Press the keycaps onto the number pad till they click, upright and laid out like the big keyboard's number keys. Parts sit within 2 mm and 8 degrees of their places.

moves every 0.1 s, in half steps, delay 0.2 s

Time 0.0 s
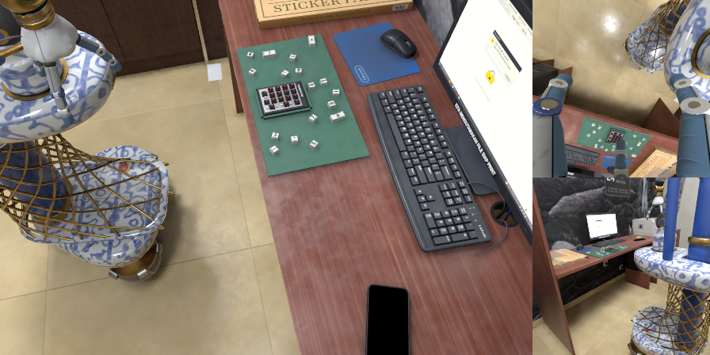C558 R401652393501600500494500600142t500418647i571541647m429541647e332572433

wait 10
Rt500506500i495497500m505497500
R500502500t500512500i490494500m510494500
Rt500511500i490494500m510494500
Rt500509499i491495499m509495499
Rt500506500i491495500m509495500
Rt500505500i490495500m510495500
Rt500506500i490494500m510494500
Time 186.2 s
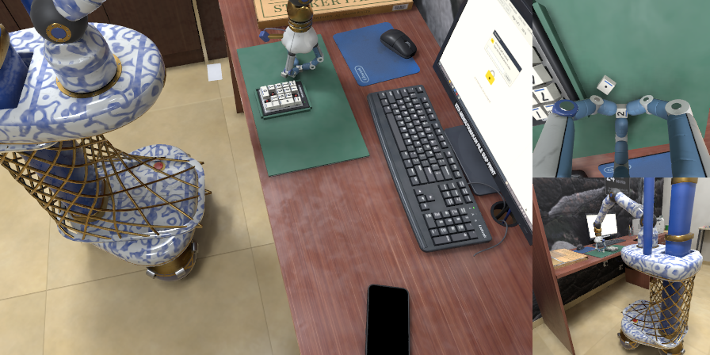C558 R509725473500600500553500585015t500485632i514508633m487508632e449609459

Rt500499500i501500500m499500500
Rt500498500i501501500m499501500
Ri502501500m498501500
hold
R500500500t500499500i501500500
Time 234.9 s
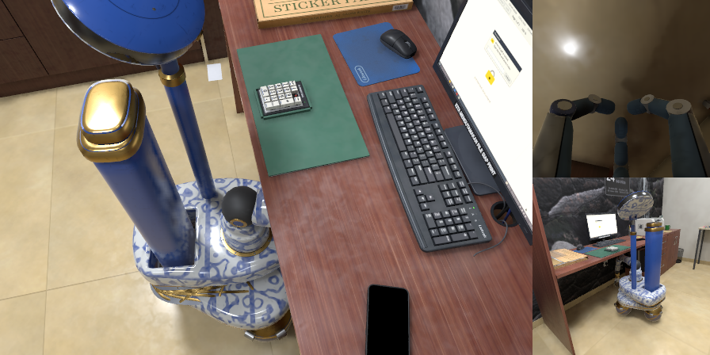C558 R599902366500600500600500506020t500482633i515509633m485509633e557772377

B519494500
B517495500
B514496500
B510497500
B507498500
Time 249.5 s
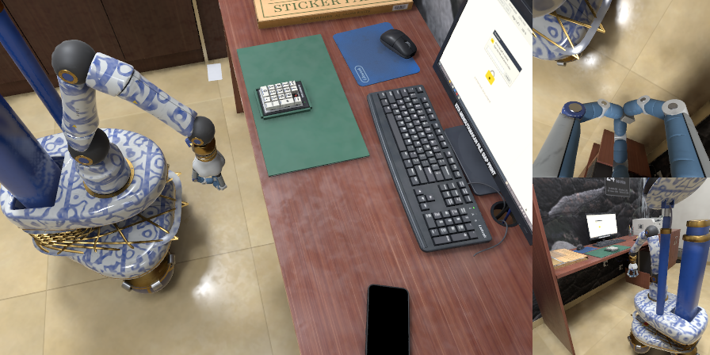C558 R445787422500600500598500520006t500494632i512505632m488505633e383671431

R500458500e500458500
R500458500e500458500
R500458500e500458500
R500458500e500458500
R500460500e503458500
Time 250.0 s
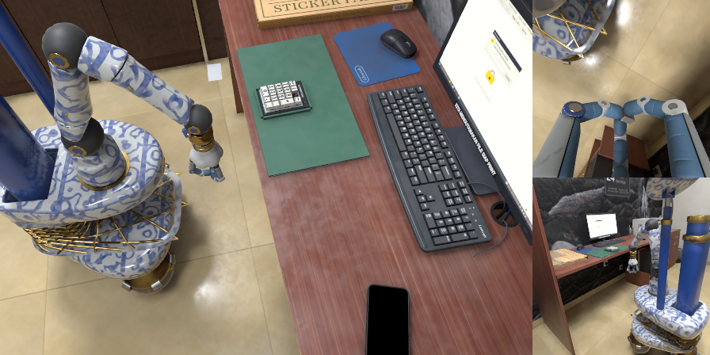C558 R445776422500600500598500520006t500494632i512505632m488505633e383660431

R500458500e501458498
R500458500e500458500
R500460500e500458500
R500456500e500458500
R500456500e500458500
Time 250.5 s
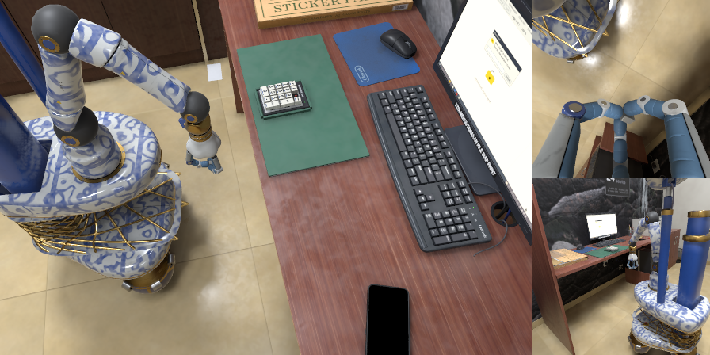C558 R445764422500600500598500520006t500494632i512505632m488505633e384649431

R500458500e500458500
R500460500e503458500
R500458500e500458500
R500458500e500458500
R500456500e497458500
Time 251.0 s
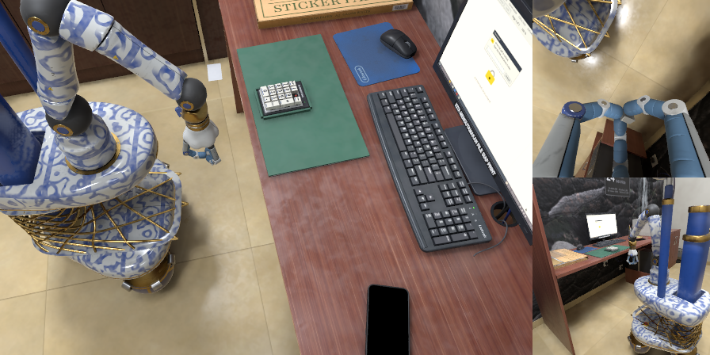C558 R445753422500600500598500520006t500494632i512505632m488505633e384637430

R500458500t500499500e500458500
R500460500e502458501
R500458500e500458500
R500458500t500502499i495498497m506498497e500458500
R500458500e500458500
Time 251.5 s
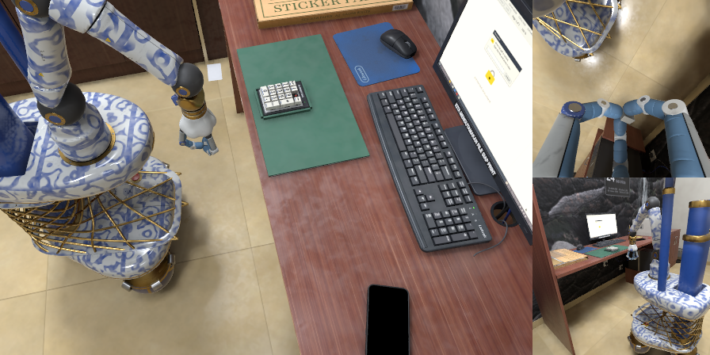C558 R445742422500600500598500520006t500493632i512505632m488505633e383626431

R500460500e500458500
R500458500i494499497e500458500
R500456500t500501499e500458500
R500458500m506499497e500458500
R500458500m505499497e500458500
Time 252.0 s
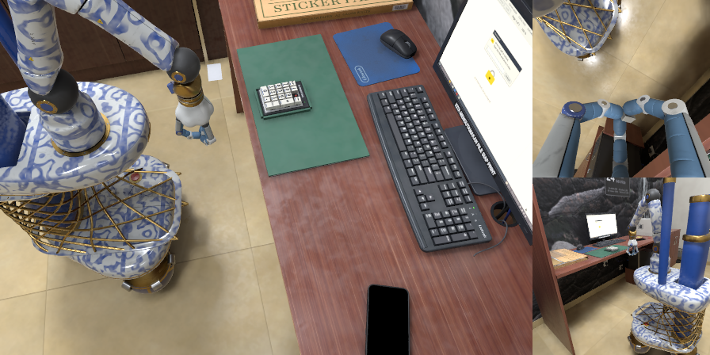C558 R445731422500600500598500520005t500494631i512505632m488504633e383615431

R500458500e500458500
R500458500e500458500
R500458500i495498497e500458500
R500458500e500458500
R500458500e500458500
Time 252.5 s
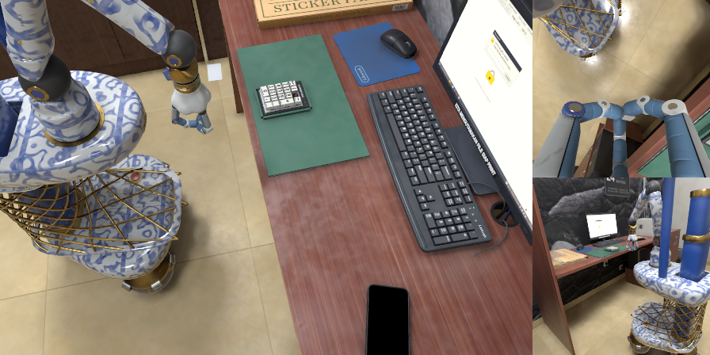C558 R445719422500600500598500520004t500494631i512505632m488504633e383603431

R500464500e503460500
R498472499e508462499
R498478499e507470500
R500484500e503482500
R500490500m505500497e500492500
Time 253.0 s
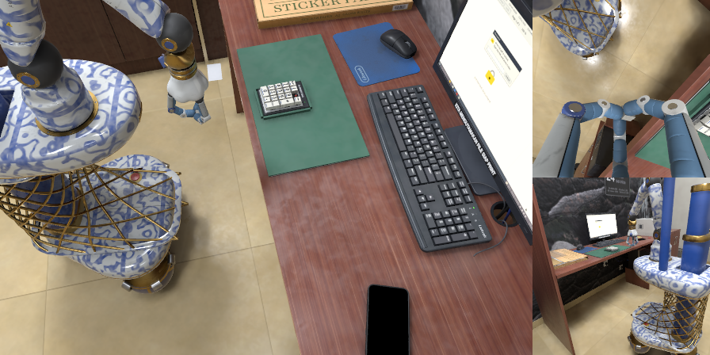C558 R445710422500600500598500520005t500494631i512505632m488504633e385593430

Re497498500
hold
hold
hold
R513498499500492500500
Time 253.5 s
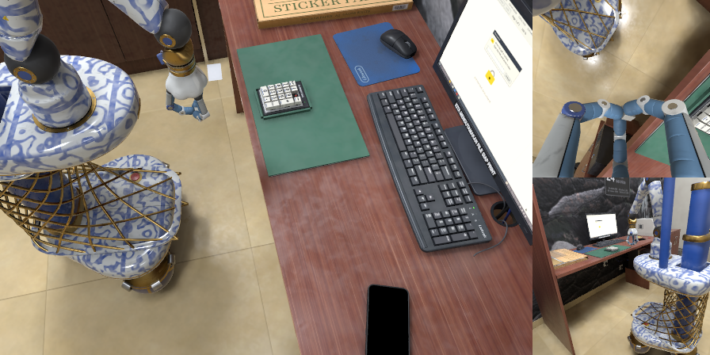C558 R445708421500600500598500520005t500494631i512505632m488504632e385592430

R526498499502482501500
R547500497502468501500i495497497
R566500494501456498500
R579502493501448498500
R584504494500444500500i495498497
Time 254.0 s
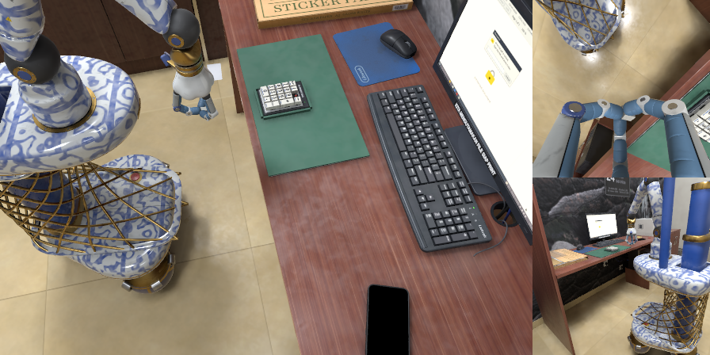C558 R452708421499600500593500537005t500494631i512505632m488505632e392595429

R586504493500442500500
R586506493500442497500m505499497
R586508493500442497500
R588510495501442498500
R586514493501442498500
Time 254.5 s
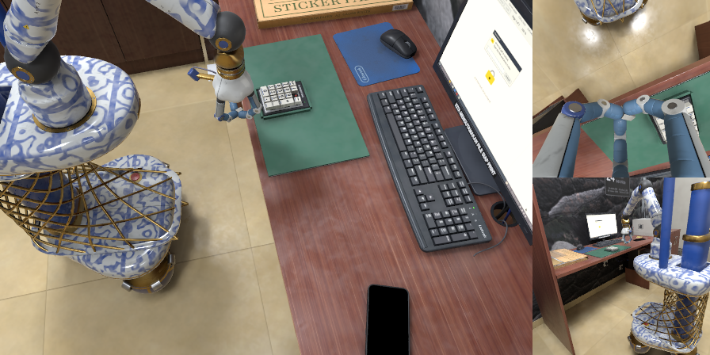C558 R475710419499600500562500579005t500494631i512504632m489505632e409605425

R586516493500442497500
R586518493500442497500i494499497
R586520493501444498500
R584522494501446498500
R575522495500450497500
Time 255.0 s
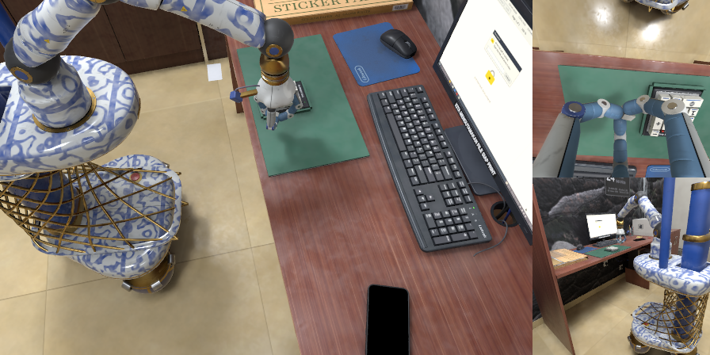C558 R498714417499600500512500599005t500494631i512505632m489505632e426622420

R556518498500462497500
R534512500500478497500
R517506500498490499500
hold
Ri494498496m504499497
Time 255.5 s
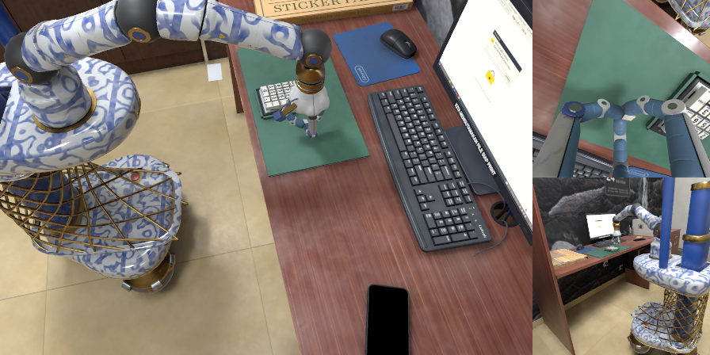C558 R513718416499600500478500598005t500494631i512505632m489505632e435637419

hold
R500498500501500498500
Ri495498497
Rm505499498
hold
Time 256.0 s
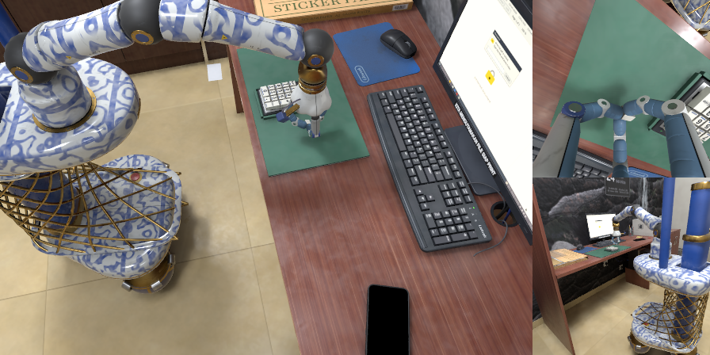C558 R514718416500600500478500597005t500494631i511505632m488504632e435637419

hold
R498502499
R498506499
R500512500
R500518500
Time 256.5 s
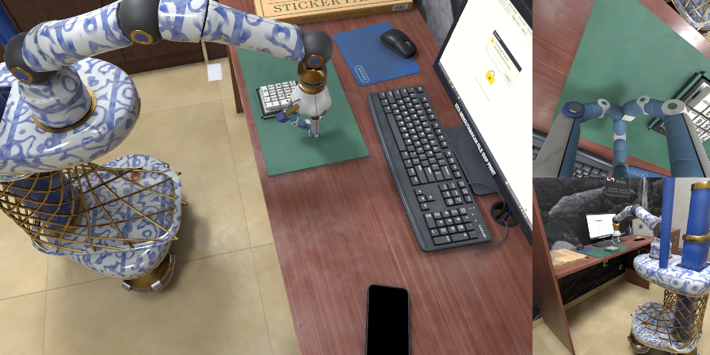C558 R514719416500600500478500597005t500494631i512505632m488504633e435637419

R500522500
R500520500
R500514500i495497497
R500508500
R500504500
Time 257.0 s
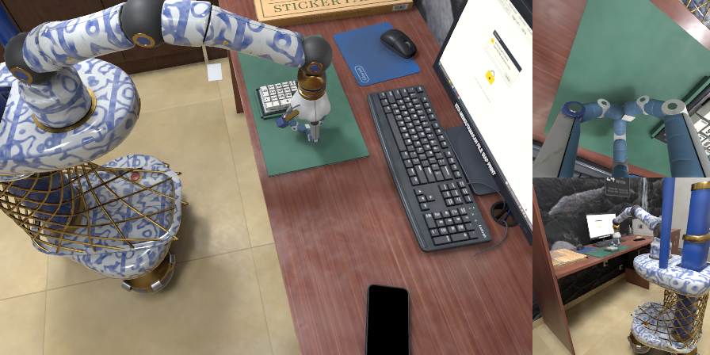C558 R514724416500600500478500597005t500494631i512505632m488504633e436639418

Ri495498497
Rm505499497
hold
hold
Ri497499499m502499499
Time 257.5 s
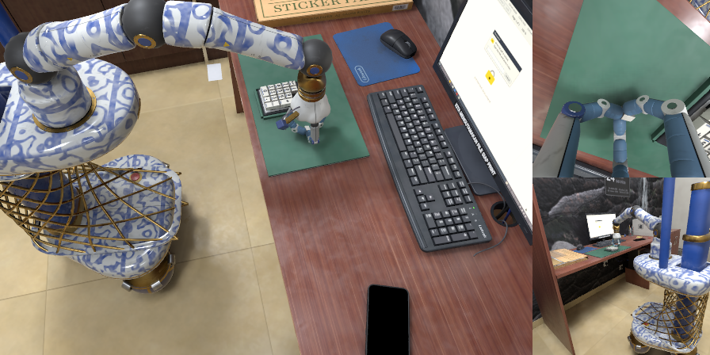C558 R514725416500600500478500597005t500494631i512504632m488504633e436639418

Rt500501500i499500500m500500501
Rt500499500i501501500m499501500
Rt500497500i502501500m499501500
Rt500496500i503501499m498502499
Rt500496500i503502500m497502500
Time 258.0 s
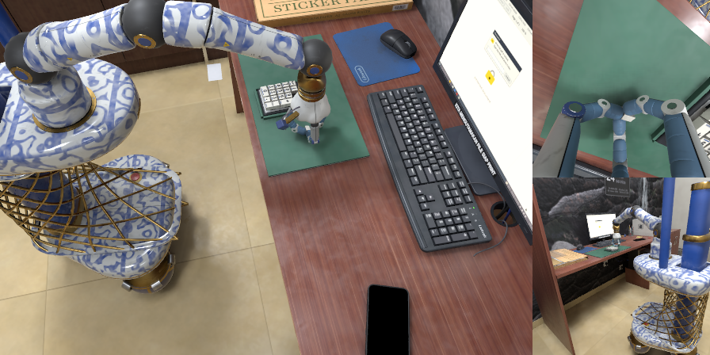C558 R514725416500600500478500597006t500494631i512505633m487504633e436639418

Rt500490501i506504500m494504500
Ri503504500m497504500
Rt500493501i501503500
hold
hold
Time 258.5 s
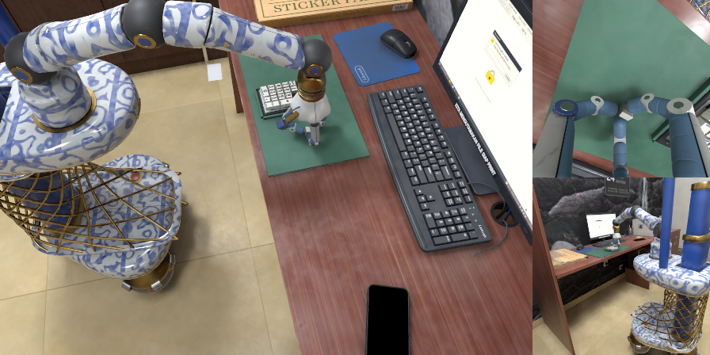C558 R514725416500600500478500597021t500483632i517509632m483509633e436639418

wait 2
R500494500t500494501i505503501m496503500
R500488500t500489501i509505500m491505500
R500478500m492505500
R500470500t500494500
R500472500
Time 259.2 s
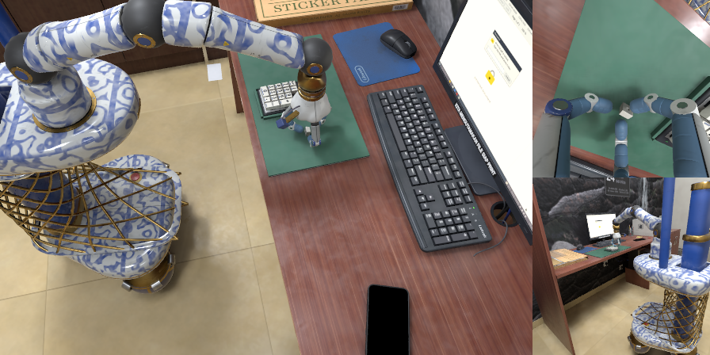C558 R514723416500600500478500597035t500474633i522513633m478513633e435638419

R500482500
hold
hold
hold
hold
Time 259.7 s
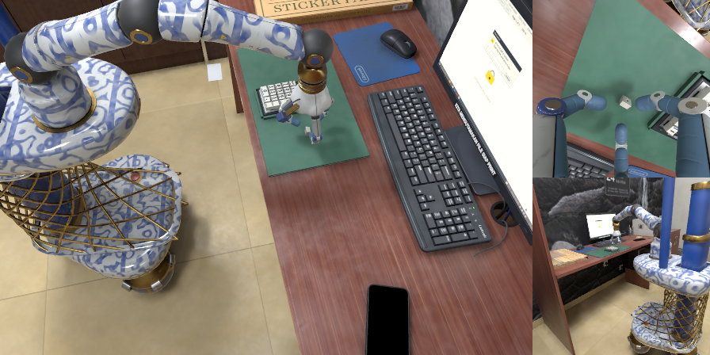C558 R514718416500600500478500597043t500470633i526515632m474515633e435637419

hold
R500498500499512502500
R502498501499530502500
R508500503500554500500
R510500503498578499500
R511500505498594499500
R511500505498600499500
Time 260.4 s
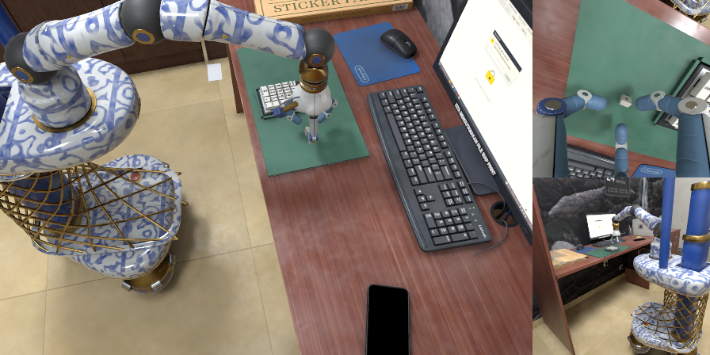C558 R515718417499600500507500600043t500470633i526515632m474515633e436639421

R514502505500602500500
R514500505500602500500
R511500505498598499500
R509500504498588499500
R508500503501566498500
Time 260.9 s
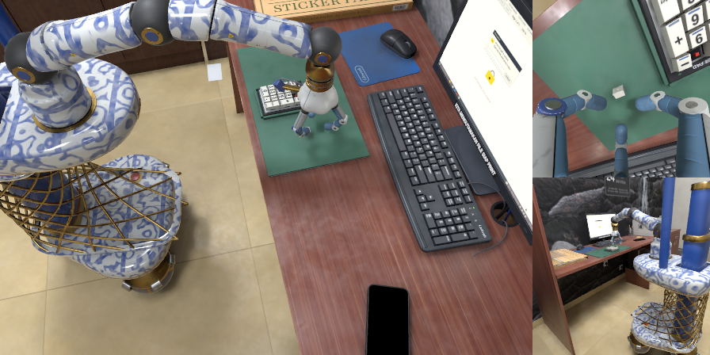C558 R518718418499600500584501554043t500470633i526515632m474515633e439644425

R506500502501540498500
R502500501500520500500
R500500500
hold
hold
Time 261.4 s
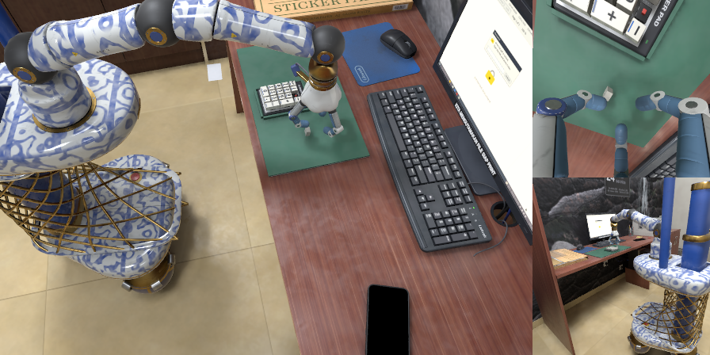C558 R520719419500600500599500513043t500470633i526515632m474515633e439646426

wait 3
R500500500
R500504500
R500508500
R500512500
R500512500
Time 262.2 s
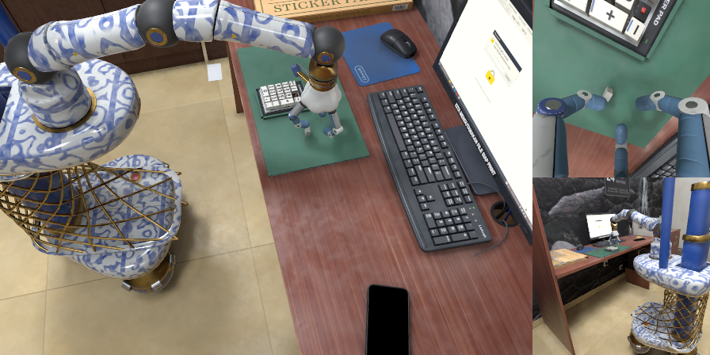C558 R520719419500600500599500513043t500470633i526515632m474515633e439646426

R499512502
R499510502
R500506500
R496504499
R493502500
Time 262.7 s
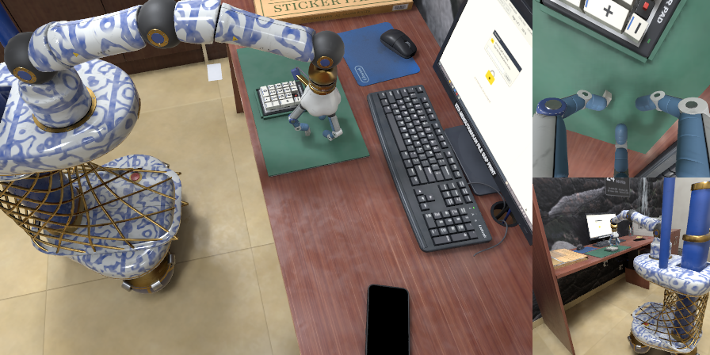C558 R520722419500600500599500513043t500470633i526515632m474515633e440647426

R493500500
R494500498
R494502498
R494502498
R494504498
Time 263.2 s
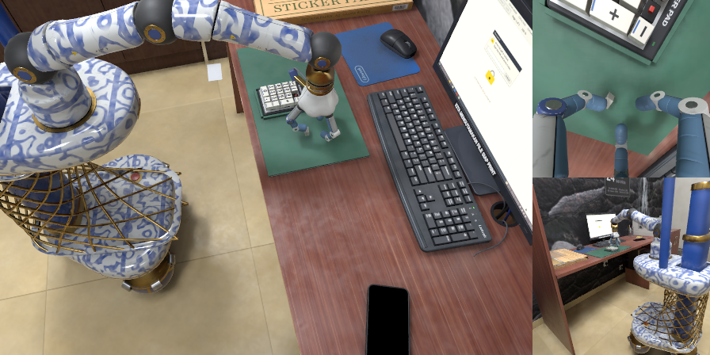C558 R518722419500600500599500513043t500471632i526515632m474515633e439644426

R492504497t500499501
R494504498
R494506498
R496506499t500499501
R496506499
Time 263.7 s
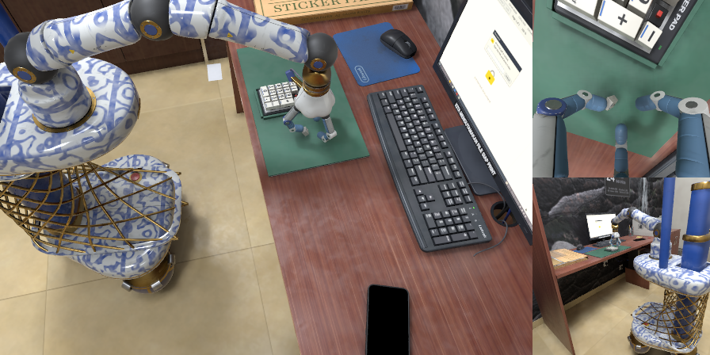C558 R516723419499600500599500513043t500470632i526515632m474515633e438641426

R496506499
R494502498
R494502498
R493498500t500501500
R493490500
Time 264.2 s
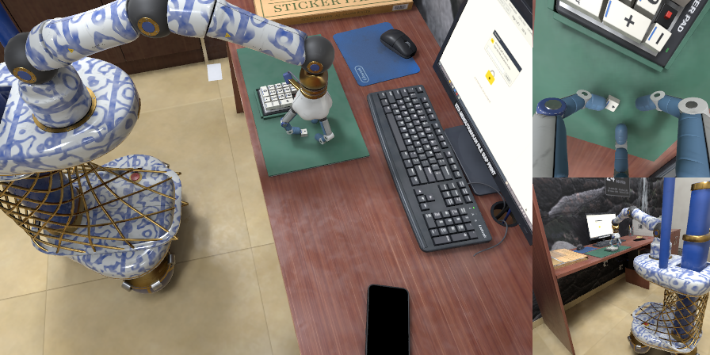C558 R514724418500600500599500513044t500469633i526515632m474515633e437639426

R496480499
R496474499
R496476499
R496486499
hold
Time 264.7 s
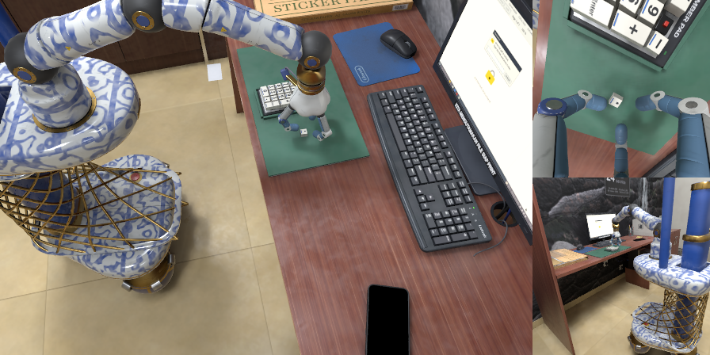C558 R513720418500600500599500513043t500470633i526515632m474515633e435635426

hold
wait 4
R497500500t500506500i495498501m505497500
R494502498i491495501m509495500
R491502499500502500500i491495500m504497500
R491502499t500503500i495497500m505497500
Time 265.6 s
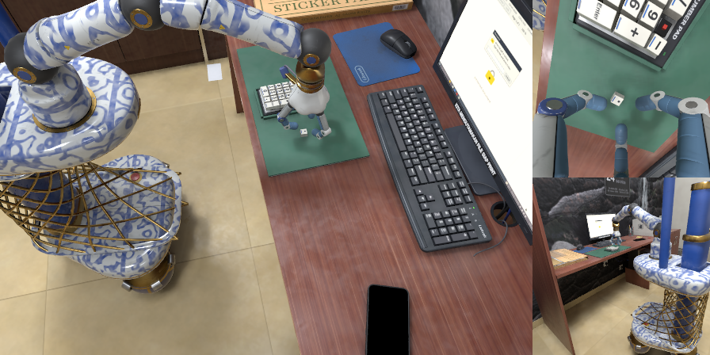C558 R512719418500600500599500513038t500473633i524514633m476514633e435634426

Rt500503500i498498500m503498500
Rt500503500i499499500
Rt500504500
R500500500t500501499i497498498m503498498
Rt500501500i500500499m501500500
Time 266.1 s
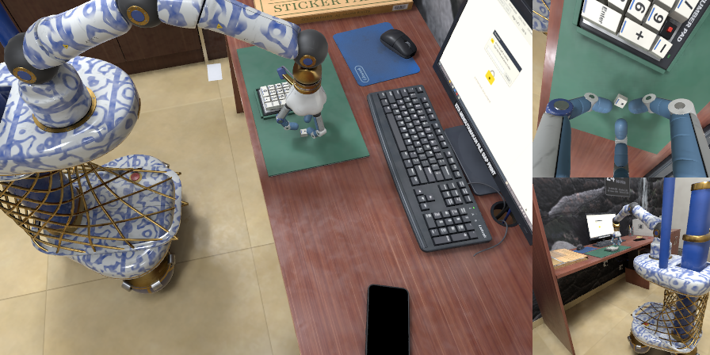C558 R511720418500600500599500512024t500479633i517509633m483510633e434633426

Rt500501500
Ri501501501m499501501
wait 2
R500508500
R500516500498500499500
R500522500
R500522500
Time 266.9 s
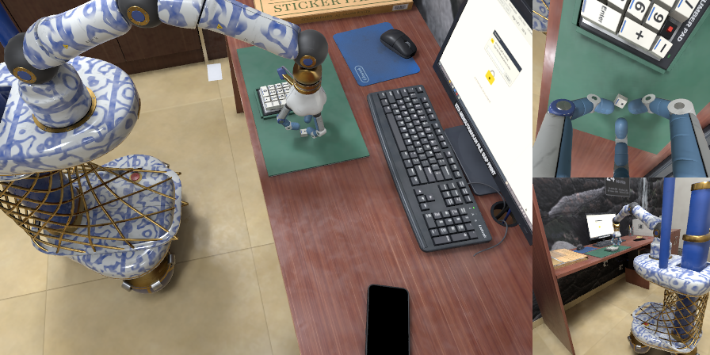C558 R511721418500600500599500512022t500481633i517510633m484510633e434634426

R500518500
R500512500
R500506500
hold
hold
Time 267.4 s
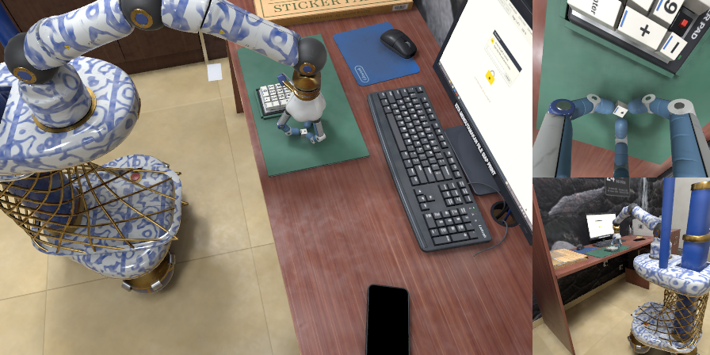C558 R511726418500600500599500512022t500481633i517510633m484510633e435635426

Rt500505500i495497500m504497500
hold
Rt500505500m505497500
Rt500500499i498499498m502499498
Rt500502497i496498496m505498496
Rt500503497i494497495m506497495
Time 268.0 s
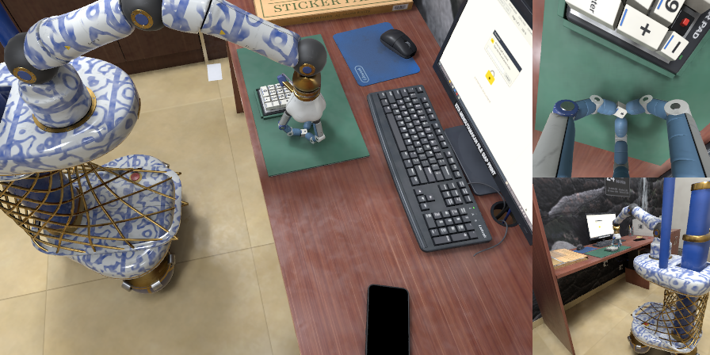C558 R511726418500600500599500512016t500485634i514508634m486508634e435635426

hold
hold
R500492500
R499480502
R498462513
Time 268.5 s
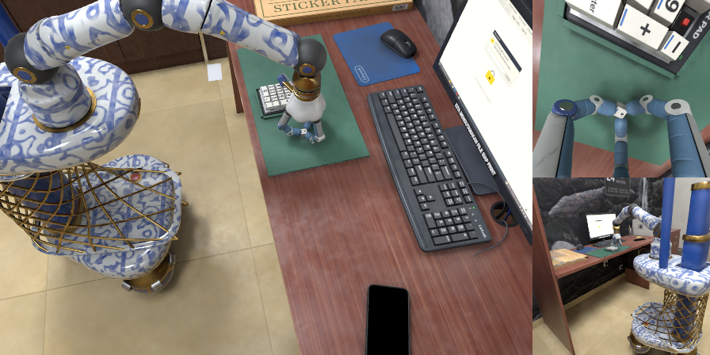C558 R511726418500600500599500512016t500484632i514508633m486508633e435635426

R494452528500498500500
R490458557500494500500
R487474582502490501500
R487488592500490500500
R487498587500492500500
